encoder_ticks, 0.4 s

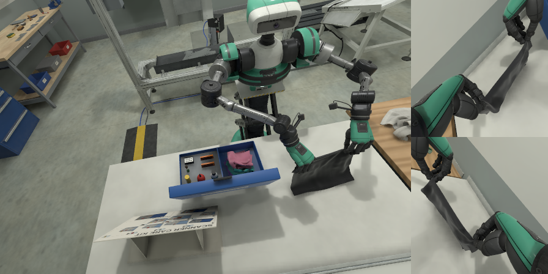R joints 103 29 -99 80 -99 48 -156, 626 -23 1030, 7 4 -100, 83 55 8, 0, tips 14 38 124, 21 50 125, 4 49 126, -13 47 121, -27 49 109. L joints 68 51 -54 102 56 -70 30, 586 194 1027, 8 -2 -100, -97 24 -8, 0, tips 16 -40 123, 21 -54 125, 4 -55 125, -12 -51 121, -28 -52 109. Torso joints 281. Base. Camera 974 -364 1781, -62 -4 -78, 12 98 -14
3216,2374,927,2962,923,2589,277,0,14,38,124,21,50,125,4,49,126,-13,47,121,-27,49,109,2822,2630,1433,3206,2685,1250,2385,0,16,-40,123,21,-54,125,4,-55,125,-12,-51,121,-28,-52,109,281,0,0,2048

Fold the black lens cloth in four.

3207,2396,902,3030,911,2625,314,0,16,52,119,20,39,121,4,44,123,-13,47,121,-27,49,109,2790,2646,1416,3255,2693,1208,2419,0,17,-49,119,20,-48,123,5,-52,124,-12,-50,121,-28,-52,109,281,0,0,2048
